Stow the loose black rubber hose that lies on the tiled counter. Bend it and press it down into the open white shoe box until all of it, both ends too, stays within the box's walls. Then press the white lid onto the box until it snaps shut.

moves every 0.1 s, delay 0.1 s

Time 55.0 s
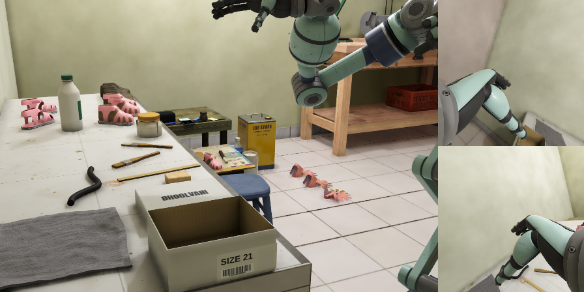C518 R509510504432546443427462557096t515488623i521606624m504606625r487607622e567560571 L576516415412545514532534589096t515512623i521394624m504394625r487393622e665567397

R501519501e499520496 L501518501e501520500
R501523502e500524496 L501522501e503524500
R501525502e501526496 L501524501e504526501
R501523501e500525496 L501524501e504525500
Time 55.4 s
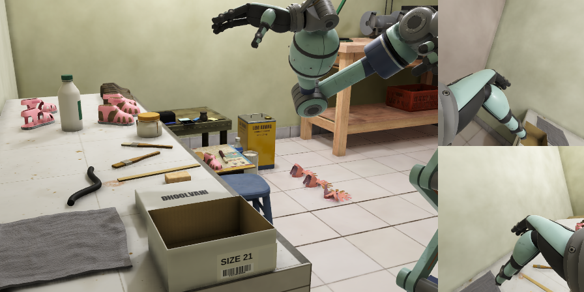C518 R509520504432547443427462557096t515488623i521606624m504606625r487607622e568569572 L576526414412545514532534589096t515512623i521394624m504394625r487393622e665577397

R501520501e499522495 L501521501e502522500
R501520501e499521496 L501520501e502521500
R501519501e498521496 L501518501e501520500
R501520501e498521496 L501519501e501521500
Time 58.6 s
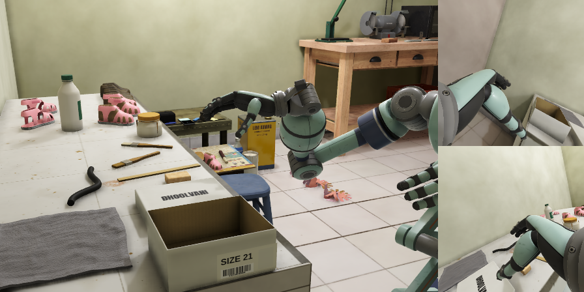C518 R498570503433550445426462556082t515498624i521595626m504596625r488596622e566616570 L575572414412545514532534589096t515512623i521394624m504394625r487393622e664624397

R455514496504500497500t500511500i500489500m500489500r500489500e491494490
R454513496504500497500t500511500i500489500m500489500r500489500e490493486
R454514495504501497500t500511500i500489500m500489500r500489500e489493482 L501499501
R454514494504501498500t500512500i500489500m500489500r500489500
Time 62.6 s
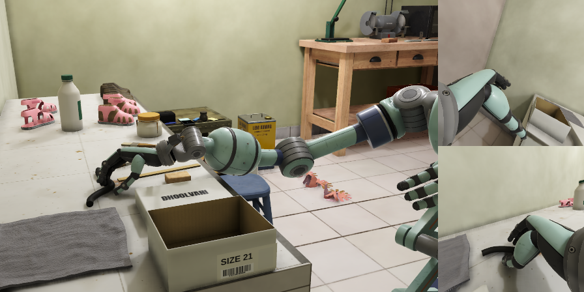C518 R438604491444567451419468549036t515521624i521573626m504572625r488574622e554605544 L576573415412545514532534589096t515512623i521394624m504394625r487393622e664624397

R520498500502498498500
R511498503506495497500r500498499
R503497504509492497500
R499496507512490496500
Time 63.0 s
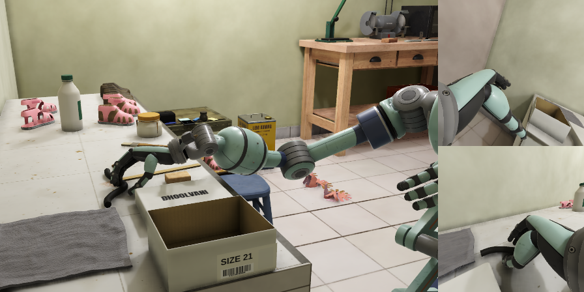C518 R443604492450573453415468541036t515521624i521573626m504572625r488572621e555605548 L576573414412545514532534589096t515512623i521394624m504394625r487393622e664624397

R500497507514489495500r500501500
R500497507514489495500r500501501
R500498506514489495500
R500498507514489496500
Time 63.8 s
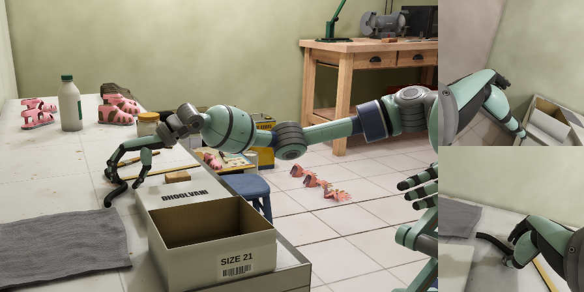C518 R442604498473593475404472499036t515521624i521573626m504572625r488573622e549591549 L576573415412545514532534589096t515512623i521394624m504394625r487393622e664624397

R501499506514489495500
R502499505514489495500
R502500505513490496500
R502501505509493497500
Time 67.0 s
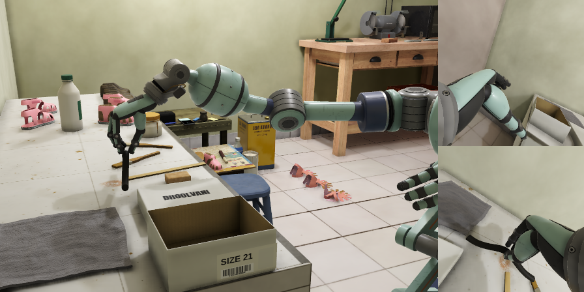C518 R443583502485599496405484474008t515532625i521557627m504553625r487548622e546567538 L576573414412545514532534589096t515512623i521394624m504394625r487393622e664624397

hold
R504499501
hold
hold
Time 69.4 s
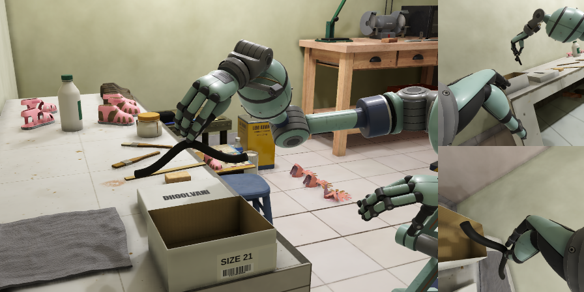C518 R490558438444580478483463409005t514534625i521557627m505550624r487548622e547577529 L575594426450581531586550509096t515512623i521394624m504394625r487393622e682606376

R528502467503486508500 L500511508489514496500
R523509475502489507500i499487496 L500511508489514495500
R518518482501492504500t502515496m500499500 L499511509489514495500
R512525491500496502500i499486496 L499512509489514495500
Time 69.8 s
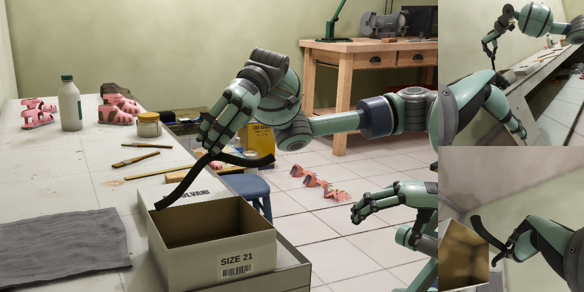C518 R500562426441575471501466406003t514535625i521557627m505549624r487548622e548579525 L575599429462588527589543484096t515512623i521394624m504394625r487393622e680601374

R509530496500498501500 L499512509489514495500
R509529499t502514495i499486495m500498499 L499511509489514495500
R509526498i499486495 L499510509490513495500
R507522496500500497500 L500509507491511496500
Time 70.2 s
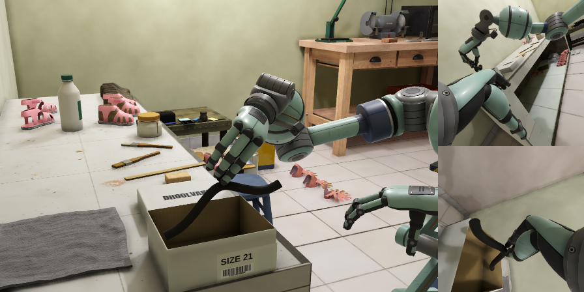C518 R503575424441575470503466406000t514538624i521557627m505548624r487548622e549588528 L574605432473594519586532460096t515512623i521394624m504394625r487393622e674596374

R504518493500500494500t502513496m500499500 L500507506493509497500
R500514488499500490500 L500505505495506498500
R495512486499501488500 L500502503497504499500
R492512488499501487500 L501501502
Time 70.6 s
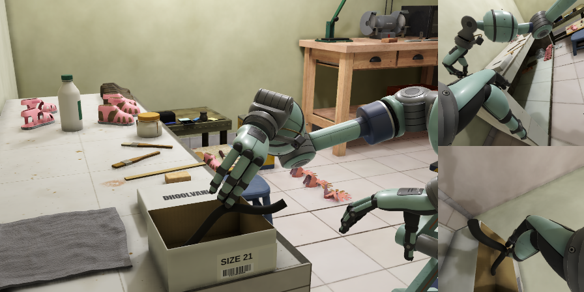C518 R503582419451582470498465406000t514538624i521557627m505548624r487548622e551589524 L574607433478597514582526449096t515512623i521394624m504394625r487393622e670595375

R490514491499500487500
R490517494499500488500
R490519497499501490500
R493519499499501491500
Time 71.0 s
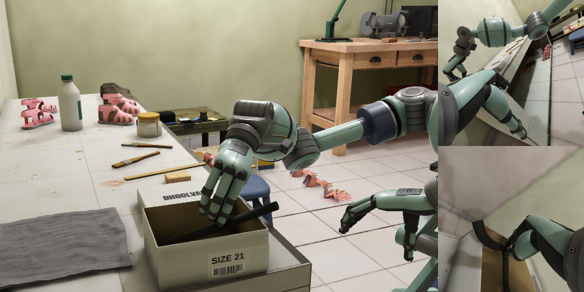C518 R499590416466589469492465407000t514538624i521556627m505548624r487548622e552589518 L574607434478597514582526448096t515512623i521394624m504394625r487393622e670595375

R494518501499500492500
R495518502499500492500
R495519502499500493500
R495518503500500493500
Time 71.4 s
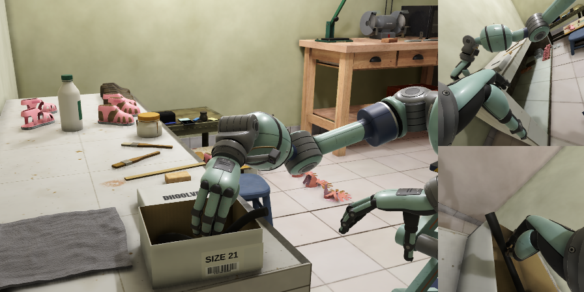C518 R497598416477592468487465407000t514539624i521556627m505548624r487548622e553591517 L574607434478597514582526448096t515512623i521394624m504394625r487393622e670595375

R496516503500501494500
R497511502499501495500
R499508502499500497500
hold
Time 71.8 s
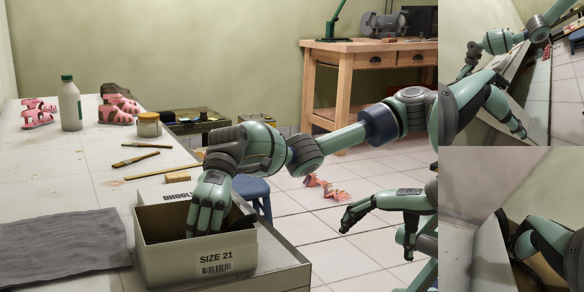C518 R495603417483593468484465408000t514539624i521556627m504548624r487548622e553592516 L574607434478597514582526448096t515512623i521394624m504394625r487393622e670595375

hold
hold
R500503501t502510497i499488496m500500499r500501500
R500502501t502502499i500495498m500506501r500507500
R501500501t501494500i500504499m500511501r500513501
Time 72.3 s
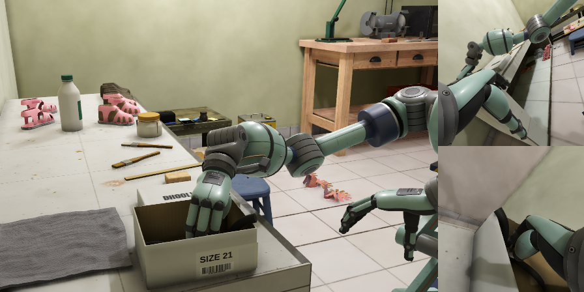C518 R495603417484593468484465408000t514539624i521557627m504549624r487549622e553592516 L574607434478597514582526448096t515512623i521394624m504394625r487393622e670595375

R501497502501500499500t501492500i500506498r500510500
R502491502499499497500t501490501i499507498m500510501r501508500
R503484502498497495500t501491501i500505499r501505499
R505475503496496492500t500497500i500502500r500504500
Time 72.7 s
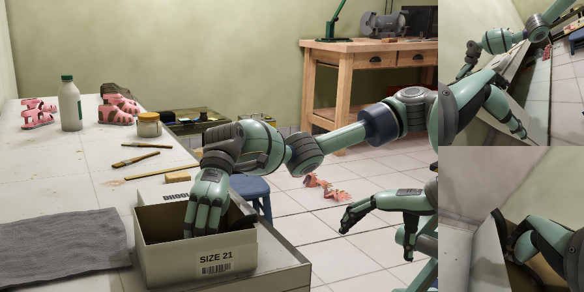C518 R495600417488594467484465408017t515530624i521563625m504562626r488561622e553589515 L574607433478597514582526448096t515512623i521394624m504394625r487393622e670595375

R507470503495495488500
R509468505494494486500t500501500i500499500
R511469506494493485500t500501500
R515473507494493486500
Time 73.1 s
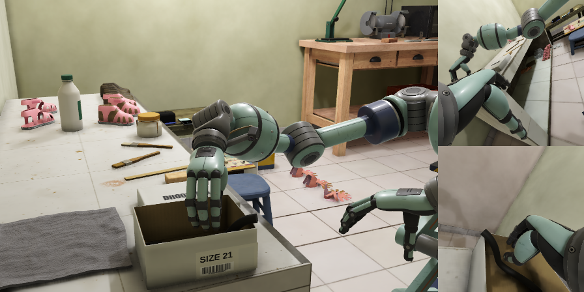C518 R499587418509591459485461409018t515530624i521563625m504563626r487563622e552581512 L574607434478597514582526448096t515512623i521394624m504394625r487393622e670595375

R518477507495494487500
R515483507496496490500
R511489505497497493500
R507495503
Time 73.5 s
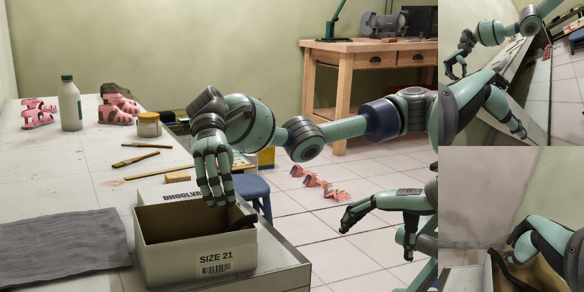C518 R505580420526586455485458411017t515530624i521563625m504563626r487563622e552580512 L574607434478597514582526448096t515512623i521394624m504394625r487393622e670595375

hold
hold
hold
hold
R504503501500498501500t500501500i500499500m500497499r500498500
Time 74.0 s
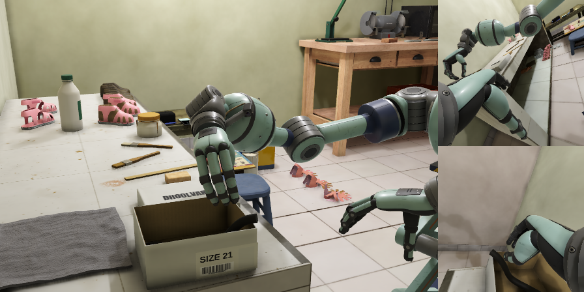C518 R505579420527585455485458411017t515530624i521563625m504563626r487563622e552580512 L574607433478597514582526448096t515512623i521394624m504394625r487393622e670595375

R507507501499495502500t500505500i500496500m500494499r500495500
R509513501499492504500i500496500r500495500
R509517501499491505500t500504500i500495500
R508518501500493503500i500499500m499500500
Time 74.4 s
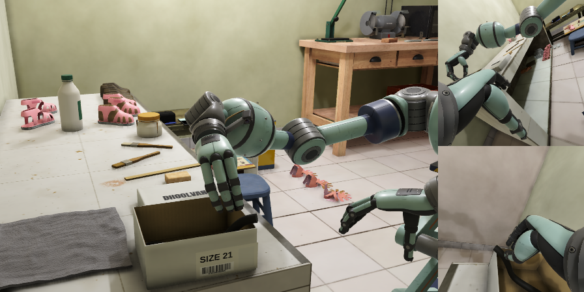C518 R508585420527586457496456410008t515535624i521559625m504557625r487558622e553581511 L574607434478597514582526448096t515512623i521394624m504394625r487393622e670595375

R505517501500497501500t501506498i500497499m500499500
R503517501t500501500i500499500
R502523501t500503499i500498500m500499500r500496500
R502528501t500505499i499495499r500495500
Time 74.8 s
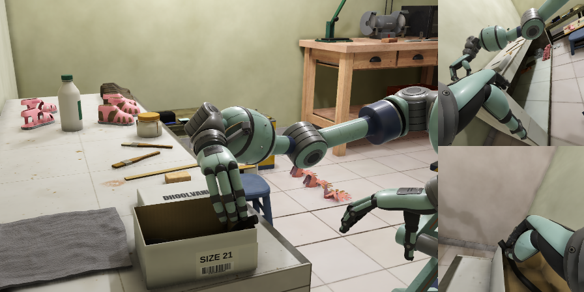C518 R508590420527586456499455411006t515538624i522560626m504557625r487557622e553584511 L575607434478597514582526448096t515512623i521394624m504394625r487393622e670595375

R503528501t500499501i499499500r501500500
R503522501t500499500i500497499r500499500
R505512503t500503499i500497499m500498500r500498500
R510507505500499501500t500498500i500499500m500500501r500502500
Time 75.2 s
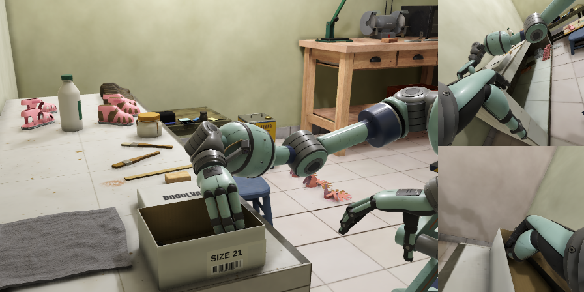C518 R509599420527586457499456410003t515539623i521557625m504556625r487554622e554590512 L574607434478597514582526448096t515512623i521394624m504394625r487393622e670595375

R515505507500498501500t500498501e500509506
R520501510500497500500
R523500512500497500500m500501500
R525500513500497500500
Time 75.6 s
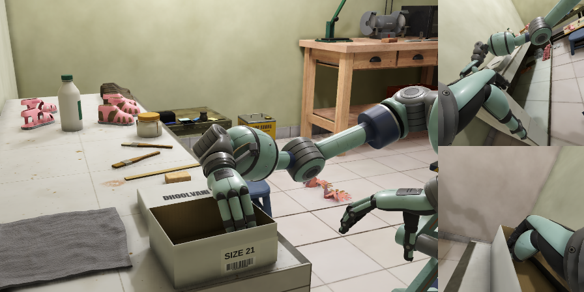C518 R516600423528586458503456410005t515537624i521558625m504557626r488557622e554597518 L574607434478597514582526448096t515512623i521394624m504394625r487393622e670595375

R525500512501497499500i500498500
R524499512501497499500
R522496511500497500500m500500499
R514489509
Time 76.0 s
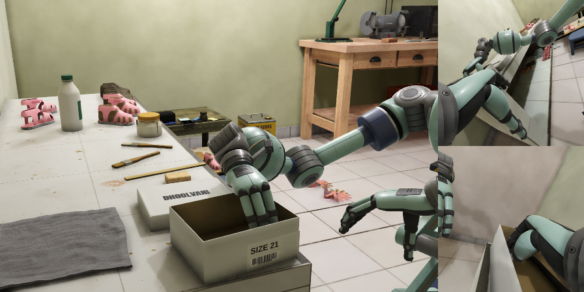C518 R525600428530587460506456410005t515537624i521557626m504557625r488557622e555603524 L574607434478597514582526448096t515512623i521394624m504394625r487393622e670595375

R506480507500500500500i501499500
R499469504501505502500
R494463503502510505500i500501500m500500501
R492461504502514507500
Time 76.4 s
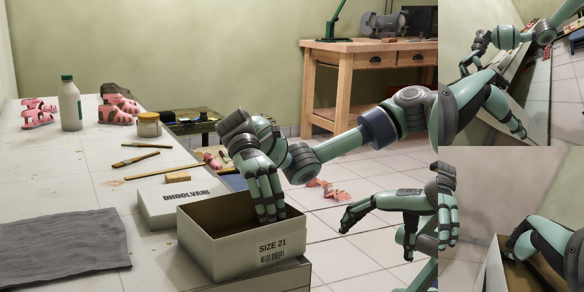C518 R525589429524588459502458409005t515537624i522556626m504557625r488557622e553599526 L574607433478597514582526448096t515512623i521394624m504394625r487393622e670595375

R491463505503516507500
R489468506503517506500
R487472506503516505500
R489480506502513504500
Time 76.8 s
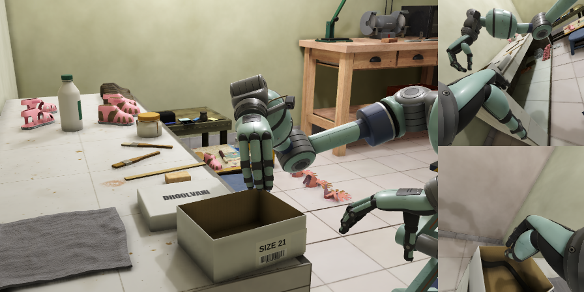C518 R519575431506591460484461409005t515537624i521557626m504557626r488557622e550591528 L574607434478597514582526448096t515512623i521394624m504394625r487393622e670595375

R492487505502509503500
R496494503
hold
hold
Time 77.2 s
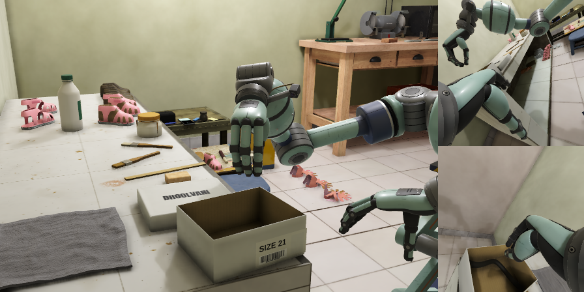C518 R516572433501592461477463410005t515537624i521557626m504557626r488557622e549588529 L574607433478597514582526448096t515512623i521394624m504394625r487393622e670595375

hold
hold
hold
R502500500
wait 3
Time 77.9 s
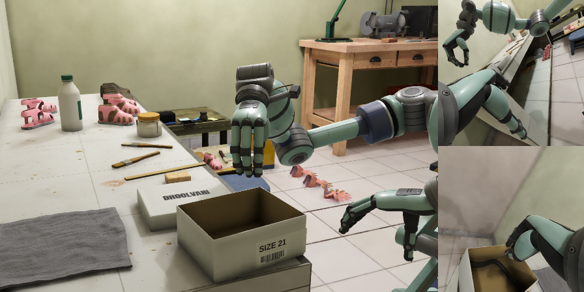C518 R516572432501592461477463410005t515537624i521557626m504557626r488557622e549589529 L574607434478597514582526448096t515512623i521394624m504394625r487393622e670595375

Lt505497501i500497499m500499500
Lt534476501i501487494m500492499r500497499
Lt557446489i503478488m500478495r499488496
Lt554419469i505468477m500465486r497475488
Lt518410453i505474479m500467483r496472484
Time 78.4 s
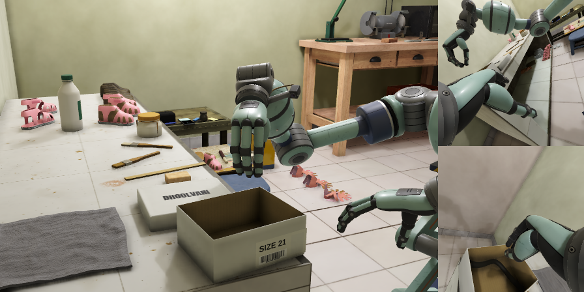C518 R516572432501592461477463410005t515537624i521557626m504557626r488557622e549589529 L574607434478597514582526448078t571466615i524374614m504373621r486381617e670595375

Lt486431460m501479486r496480486
Li501494493m501489491r498489491
Li500496496m500493493r499493493
Lt492496498m500495495r499494493
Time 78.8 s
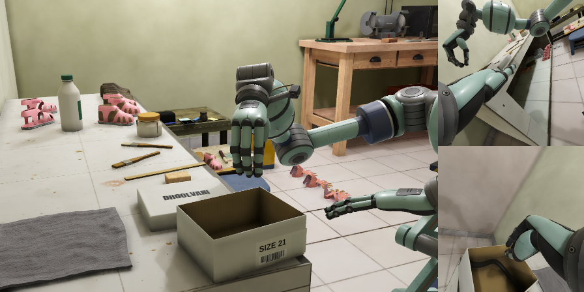C518 R516572432501592461477463410005t515537624i521557626m504557626r488557622e549589529 L574607434478597514582526448028t559398575i526361602m505350605r483359602e670595375

R500499501500501500500 L500500503500501500500t496498499
R497500503501503500500 L498501507500503500500i500497496
R491503506501506499500 L494503514502505501500r500499499
R485505509502509499500 L490505521503508502500i501496495
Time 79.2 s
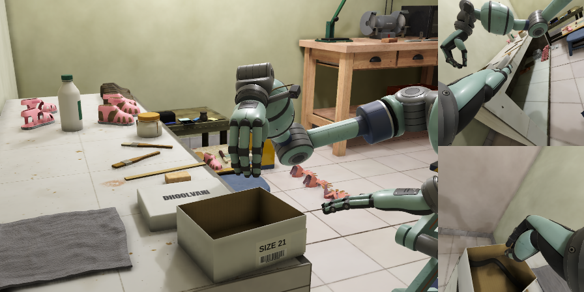C518 R514573433500593462473464411005t515537624i521557626m504557626r488557622e549588529 L573608436478596516579527446029t555396574i526359600m504347602r482355597e668596376

R479508511503512499500 L486507529504512502500i501496496
R475509513504515499500 L483508535505514502500
R472510515504516499500 L482509538506515502500i500498498
R472509515504516499500 L482509538506515502500i500501501
